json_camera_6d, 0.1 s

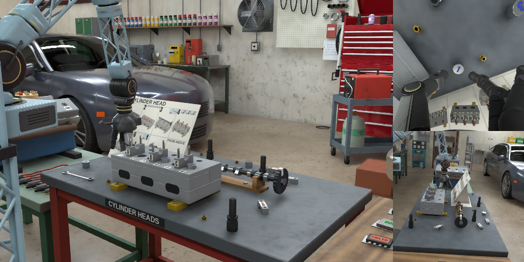R -282 98 1695, 1 98 22, -39 -20 90, 46, tips 0 -35 176, 30 124 157, 0 34 178, -30 124 157. Camera 524, 0 -98 -21
{"arm": {"position": [-0.282, 0.098, 1.695], "rotation": [-0.922, 0.090, -0.377, -0.388, -0.197, 0.901], "gripper": 0.046, "thumb": [0.000, -0.035, 0.176], "index": [0.030, 0.124, 0.157], "middle": [0.000, 0.034, 0.178], "ring": [-0.030, 0.124, 0.157]}}

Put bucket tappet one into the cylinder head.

{"arm": {"position": [-0.282, 0.107, 1.696], "rotation": [-0.922, 0.090, -0.377, -0.388, -0.197, 0.901], "gripper": 0.047, "thumb": [0.000, -0.036, 0.176], "index": [0.030, 0.125, 0.157], "middle": [0.000, 0.034, 0.178], "ring": [-0.030, 0.125, 0.157]}}
